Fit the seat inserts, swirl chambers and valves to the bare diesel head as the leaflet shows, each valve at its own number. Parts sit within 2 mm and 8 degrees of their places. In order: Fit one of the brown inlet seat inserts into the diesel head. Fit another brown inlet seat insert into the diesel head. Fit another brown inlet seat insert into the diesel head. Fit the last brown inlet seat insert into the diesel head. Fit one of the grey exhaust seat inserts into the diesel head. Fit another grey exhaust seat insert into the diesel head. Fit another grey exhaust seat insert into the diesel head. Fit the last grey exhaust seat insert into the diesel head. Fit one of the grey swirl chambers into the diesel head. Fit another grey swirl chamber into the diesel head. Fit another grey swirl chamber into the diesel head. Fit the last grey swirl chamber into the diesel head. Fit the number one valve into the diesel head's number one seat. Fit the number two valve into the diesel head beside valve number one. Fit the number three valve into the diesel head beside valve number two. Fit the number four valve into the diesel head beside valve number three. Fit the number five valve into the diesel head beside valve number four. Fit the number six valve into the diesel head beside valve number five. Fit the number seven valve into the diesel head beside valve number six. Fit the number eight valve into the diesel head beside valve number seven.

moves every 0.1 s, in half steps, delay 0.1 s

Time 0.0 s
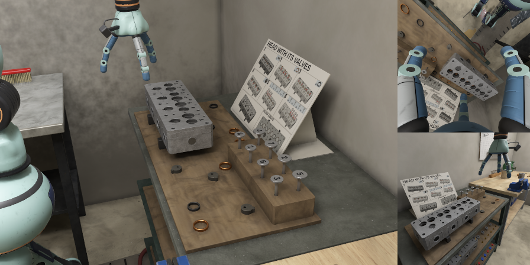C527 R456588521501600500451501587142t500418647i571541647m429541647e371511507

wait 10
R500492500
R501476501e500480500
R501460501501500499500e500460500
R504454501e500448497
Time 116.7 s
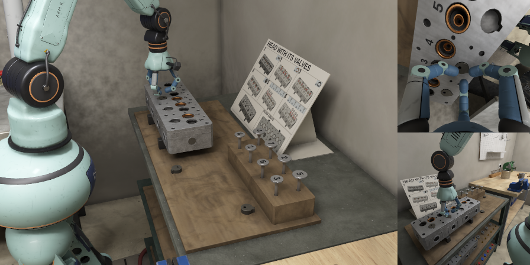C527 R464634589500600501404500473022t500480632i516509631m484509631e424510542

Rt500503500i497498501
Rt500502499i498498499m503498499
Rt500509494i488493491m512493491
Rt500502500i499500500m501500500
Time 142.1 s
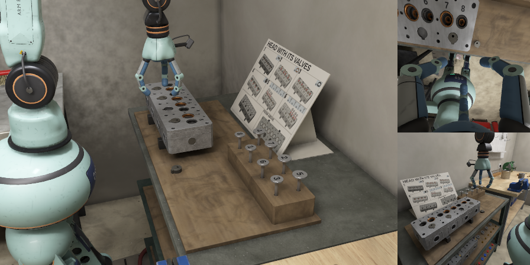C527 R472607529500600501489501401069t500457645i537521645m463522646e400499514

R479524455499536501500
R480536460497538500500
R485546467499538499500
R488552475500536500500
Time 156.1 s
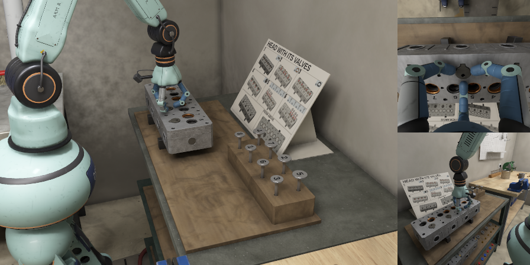C527 R472639567500600500524500597032t500475632i520512632m479512632e427509535

R501486499500506500500i505503501
R504474496500512500500
R518462481500516500500
R536454465500516500500t500499500
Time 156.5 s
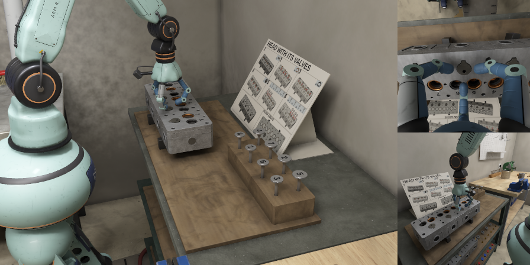C527 R472635566500600500530500595042t500471633i525514633m475514632e426508533

R552460450500516500500
R563470441500516500500
R567480434499516501500
R567488434497514500500
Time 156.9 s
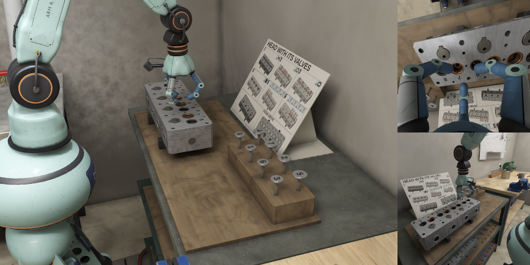C527 R484627554500600501542499591043t500470633i526515633m475515632e425506527

R568492433499514499500
R569496435499516499500
R570500434499516499500
R570502434499514499500
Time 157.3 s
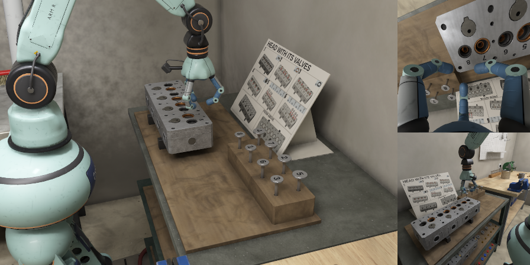C527 R499625539499600500552500585043t500470633i526515633m475515632e432508523

R567504434499514499500
R568506433499516499500
R568510433499516499500
R568514433499516499500
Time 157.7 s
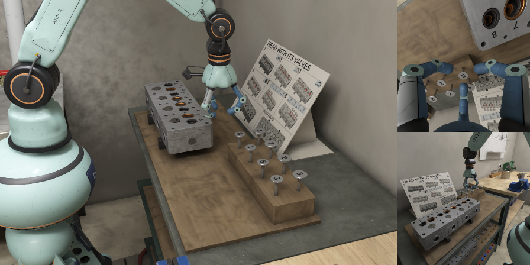C527 R514626524500600500561500579043t500470633i526515633m475515632e441513519

R569518435500516500500
R566520438500514500500
R556528446499514499500
R541532459500514497500
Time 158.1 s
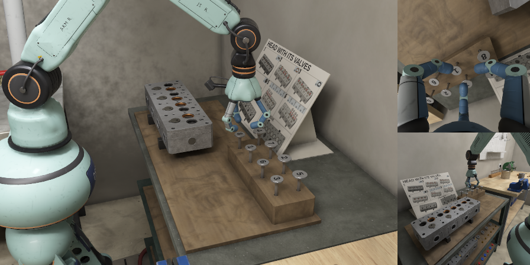C527 R528630509499600501570500571043t500470633i526515633m474515632e453522513

R523530475500510497500
R508524491
R500516500
R499508501
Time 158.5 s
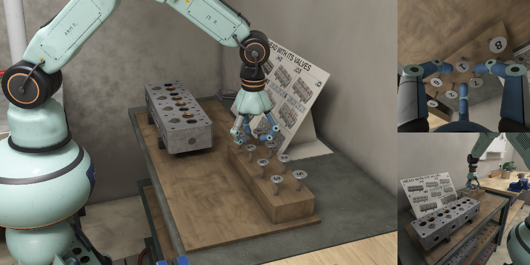C527 R532636505500600501574500567043t500470633i526515633m474515632e459527510

hold
hold
hold
R501512499
R500524497t500501500i499500500m501500500
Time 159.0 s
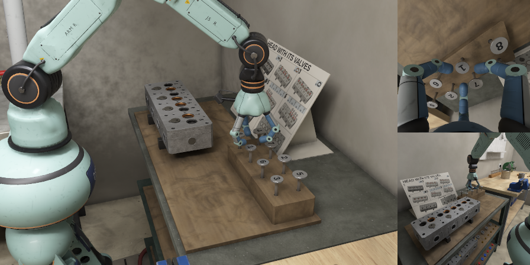C527 R532637505500600500574500567043t500470633i526515633m474515632e459528510

R500528497t500506498i494497497m506497497
R500528497t500506500i496498500m504498500
R499520499i496498500m504498500
R499512499t500503501i497498502m502498502
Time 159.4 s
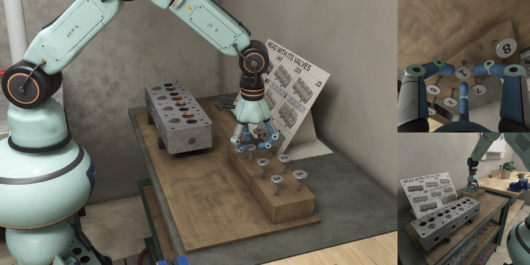C527 R532643504500600500574500567034t500475632i522513631m478513631e461530510

Ri497498501m503498501
Rt500503500i496497500m504498500
Rt500503500i495497500m505497500
Rt500500499i498499499m501499499
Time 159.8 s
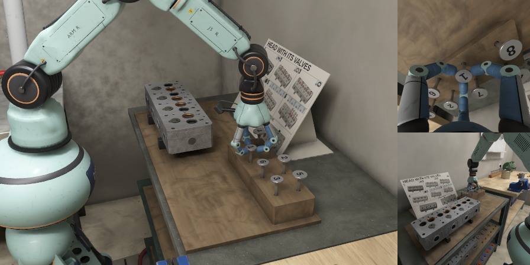C527 R532644504500600500574500567028t500478633i519511633m481511633e462531510

Rt500507495i489494492m511494493
Rt500514490i480489484m519489484
Rt500519488i476486479m524487479
Ri477486481m523487481
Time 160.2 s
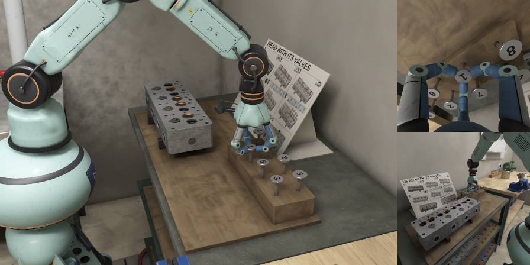C527 R532644504500600500574500567024t500479631i517510631m483509631e462531510

Rt500517489m522488483
hold
R501498501
R500490500i478486481
R500478500
R500462500
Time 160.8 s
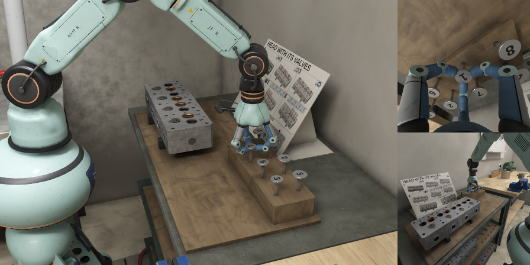C527 R532643504500600500574500567023t500480631i517510631m483509631e461530510

R500446500
R500430500
R500414500
R497404506
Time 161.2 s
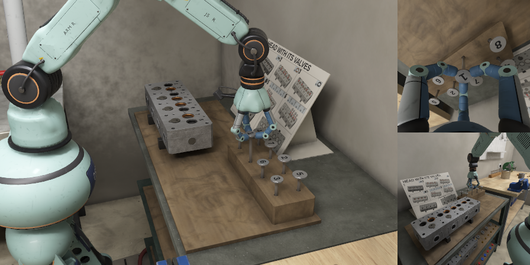C527 R532632504500600500574500567023t500480631i517510631m483509631e457526510

R491402516
R477416539
R464432562
R455450578
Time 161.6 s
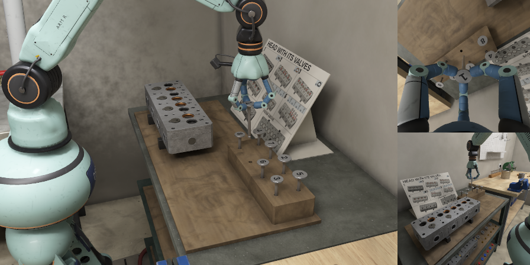C527 R530612508501600500574499567023t500480631i517510631m484509630e448518512

R451464585
R446476590
R446482590i478485481m521488484
R446486590
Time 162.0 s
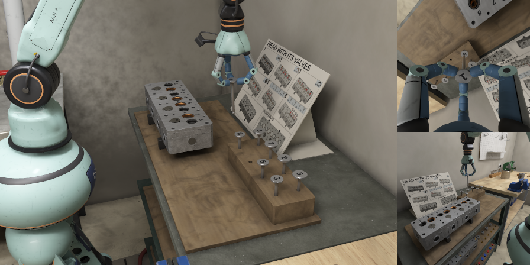C527 R519603527501600500574500567023t500480631i517510631m484509630e437511518

R447488592
R447492592
R448496591
R447498592
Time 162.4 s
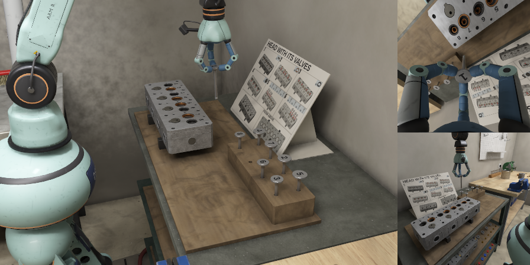C527 R508600547501600500574500567023t500480631i517510631m484509630e430507524

R447500592
R446502590
R446502590499500501500
R445504591
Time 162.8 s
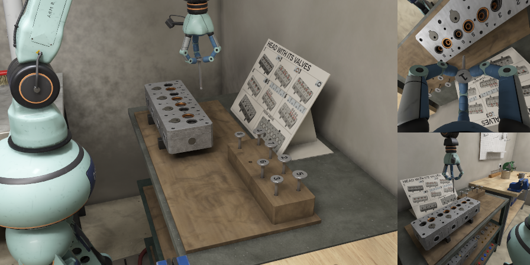C527 R497600568501600500574499567023t500480631i517510631m484509630e425506529

R447508592501500501500
R448510591
R448510591
R448512588t500517488i479484481
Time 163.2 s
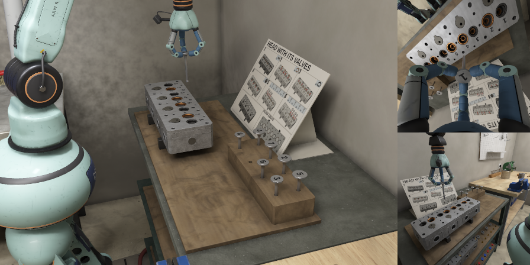C527 R485602589500600499574500567023t500480631i517510631m484509630e424508536

R448514591
R448520591
R449524587
R457526572
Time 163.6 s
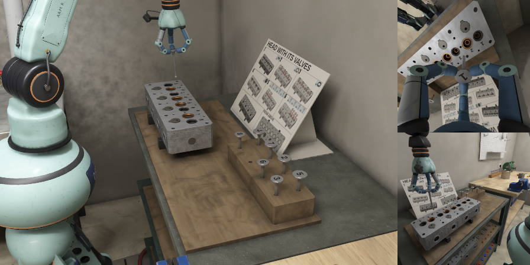C527 R474605609500600499574500567023t500479631i517509631m484509630e423511546

R469528553
R484530529
R495528509m520488485
R500520500
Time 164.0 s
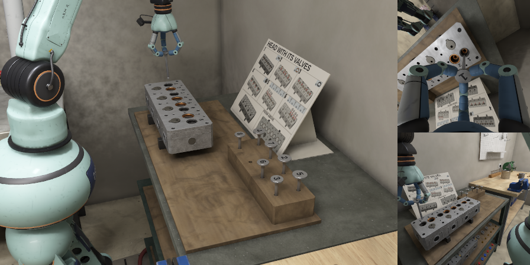C527 R467612621500600500574500567023t500479631i518509631m484509630e424515554

R501512499
R500506500
hold
hold
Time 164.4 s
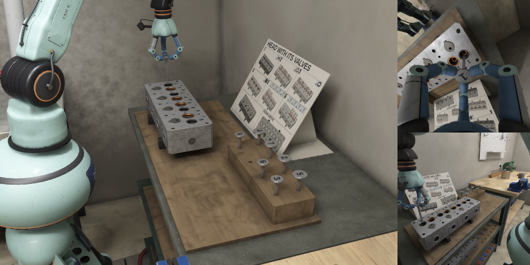C527 R467615622500600500574500567023t500479631i518509631m484509631e424516555

hold
R500512500500498500500
R499524501500496500500
R499532501
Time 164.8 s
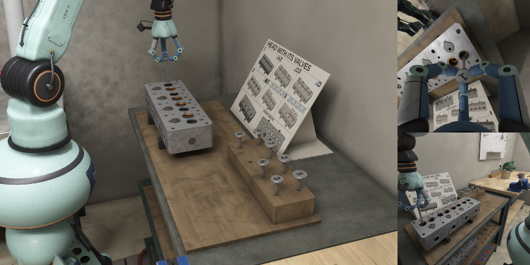C527 R467617622500600500574500568023t500479631i518509631m484509631e425516555

R500536500
R501538499
R501540499
R503538500
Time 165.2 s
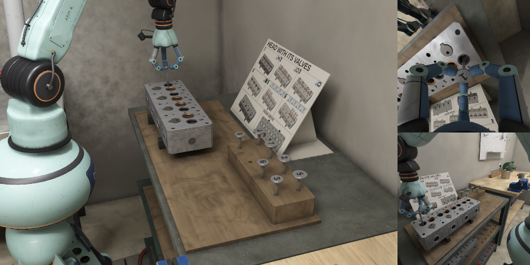C527 R467625622500600500573500568023t500479631i518509631m484509631e426518558

R503538500
R501538499
R501538499
R500534500t500518487i478486481m520488486
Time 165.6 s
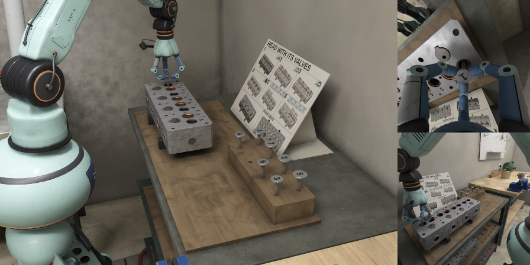C527 R467633621500600500573500568023t500479631i518509631m484509631e428521560

R500528500
R500518500
R500510500
Ri478485481m520487484
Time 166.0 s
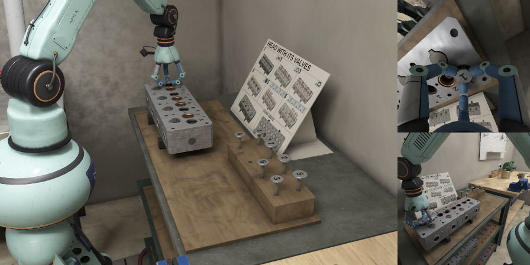C527 R467639622500600500573500568023t500480631i517510631m484509632e430524563

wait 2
Rt500509494i488491492m512493493
R500498500t500501500i499500500m501500500
Rt500498500i501501500m499501500
Rt500497500i503502500m497502500
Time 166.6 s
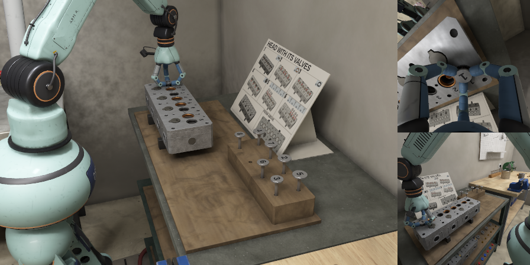C527 R467639622500600500573500568024t500479632i518510632m483509632e430524563

Rt500495500i504502500m495503500
Rt500495500i504502500m495503500
Rt500498500
Rm499501500
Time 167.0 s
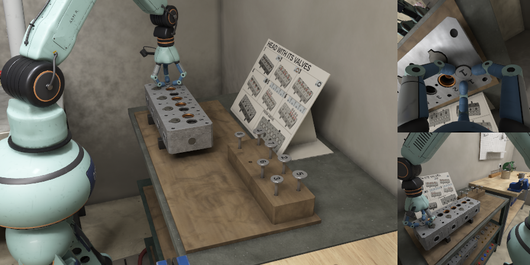C527 R467639622500600500573500568035t500474632i522513632m478512632e430524563

Rt500501501
hold
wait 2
R500486497t500495500i504502500m496502500
R504472493500498500500
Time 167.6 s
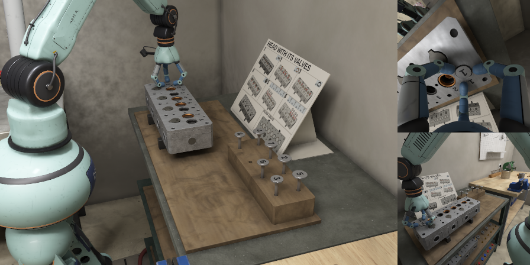C527 R467639621500600500573500568037t500474633i523513632m477513632e430524563

R517466473m496502500
R534464452500498500500
R546466433500496500500
R555474420
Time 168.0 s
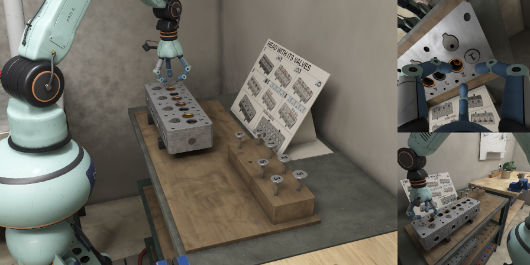C527 R472631614500600501572500570046t500469633i527515632m473515633e430520557

R558480415500498500500
R561484412
R559488413497496500500
R559492413
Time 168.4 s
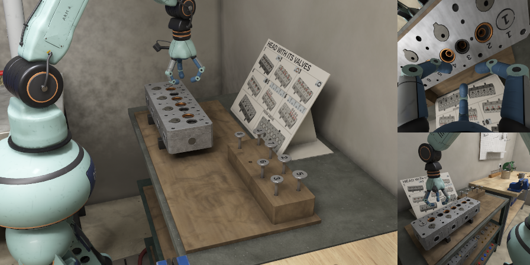C527 R485627594500600501570499571046t500469633i527515632m473516633e432515546

R559494413499498499500
R561496412499498499500
R562496410499496499500
R561498412
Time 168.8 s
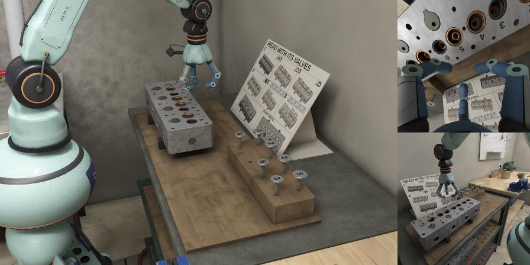C527 R498625574500600500569500573046t500469633i527515632m473516633e436514538

R559500413500498500500
R561500412500498500500
R561500412499498499500
R561502414499496499500
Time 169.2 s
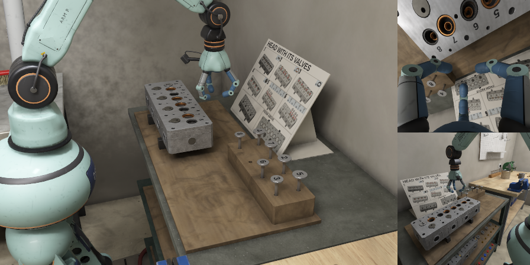C527 R511625554499600501567500574046t500469633i527515632m473516633e441515530

R561504412
R561504412499498499500
R561506412499498499500
R559508413499498499500
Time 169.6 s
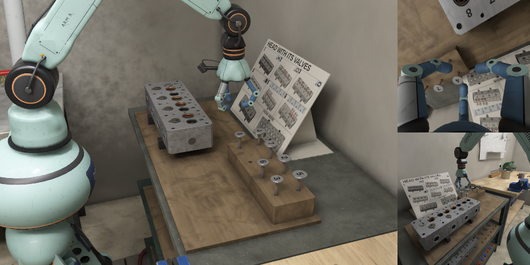C527 R524626534500600501565500576046t500469633i527515632m473516633e448519523

R561508412499498499500
R561508414499496499500
R562510413
R561512412500498500500
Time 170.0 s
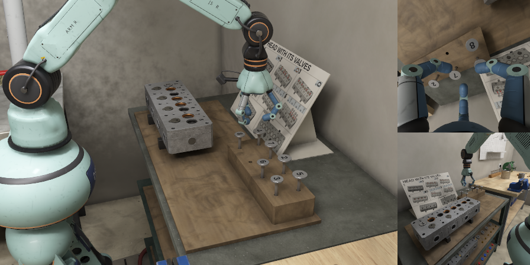C527 R537628515500600500564500577046t500469633i527515632m473516633e457526515

R559516413500498500500
R557518416499498499500
R548522428499496499500
R536524446
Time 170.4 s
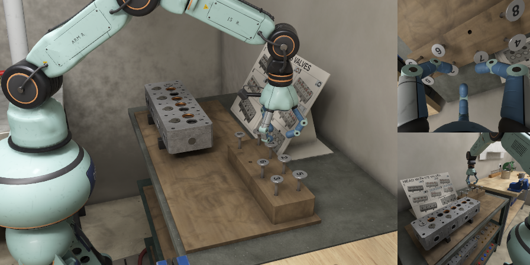C527 R549631495499600500562500578046t500469633i527515632m473516633e467538506

R522526471
R508524491
R501516499
R500508500
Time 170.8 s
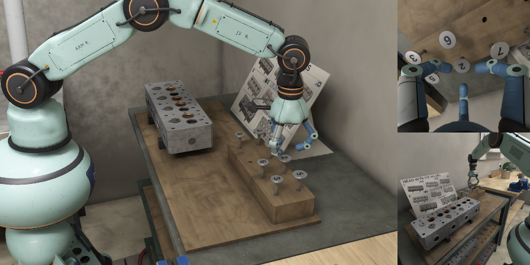C527 R553636490499600500561500579046t500469633i527515632m473516633e472546502

hold
hold
hold
R499512499
R497524494t500503500i498499500m503499500
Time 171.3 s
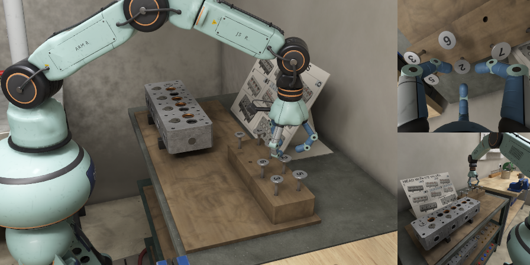C527 R553637490499600500561500579046t500469633i527515632m473516633e472546502

R498528496t500504498i494497497m507496497
R499528499t500503500i496498500m504498500
R499522499t500506500i497498500m504498500
R499512499i498498502m503498502
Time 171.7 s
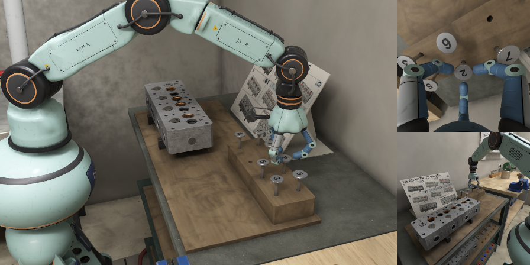C527 R552643489499600500561500579038t500472632i523513631m477513631e473548502

Ri497498501
Rt500503500i496498500m504498500
Rt500503498i494497497m506496496
Rt500510493i485491489m516491488
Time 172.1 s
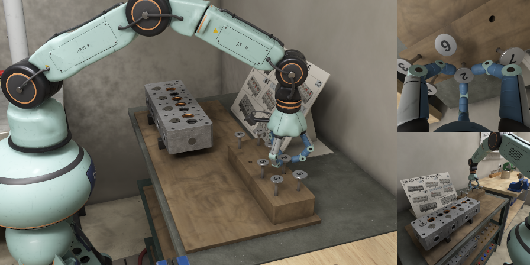C527 R552644489499600500561500579032t500476633i521512633m479512633e473548502

Rt500517488i477487481m523487480
Rt500517489i476487481m524487481
hold
Rt500515491i477488483m522488483
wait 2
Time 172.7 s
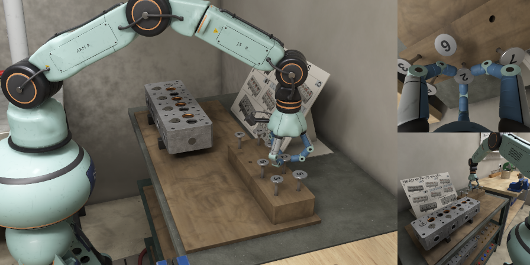C527 R552644489499600500561500579028t500478631i520511631m481511630e473548502

R500490500
R500478500
R500462500
R500448500
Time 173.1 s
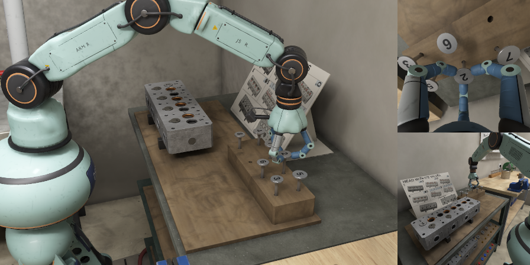C527 R552641489499600500561500579028t500478631i520511631m481511630e473547502

R500430500
R500416500
R500404500
R495400506
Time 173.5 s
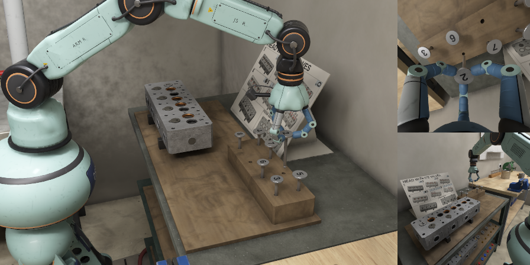C527 R552624489500600500562500579028t500478631i520511631m481511630e469542502

R474424536
R454454567
R442472583
R439482586
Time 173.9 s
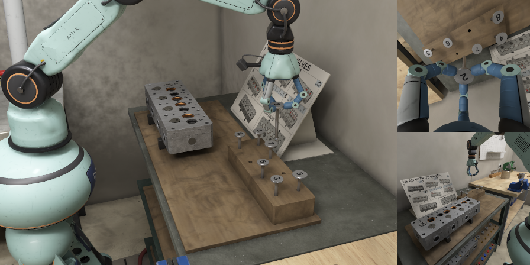C527 R546610499500600500562500579028t500478631i520511631m481511630e462531506

R439486586
R438488587
R439490586
R439492586
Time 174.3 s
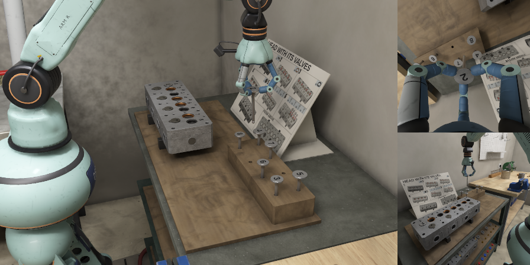C527 R532607518500600500562500579028t500478631i520511631m481511630e450520515

R439494586
R439494586
R438494587
R439496586m522488484
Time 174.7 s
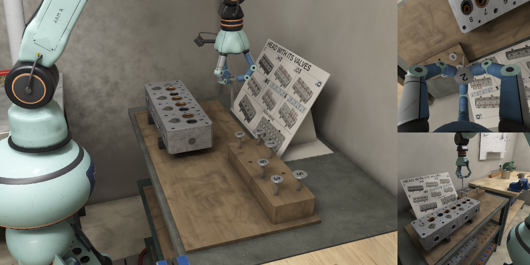C527 R519606538500600500562500579028t500478631i520511631m481511630e440513522

R439498586
R438498587
R439498586
R441498584
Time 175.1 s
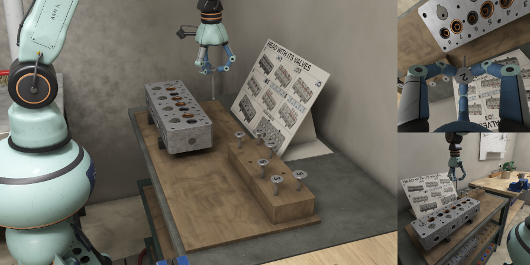C527 R506605557500600500562500579028t500478631i520511631m481511630e432509527

R439500586
R439500586
R439500586
R439502586500500500500
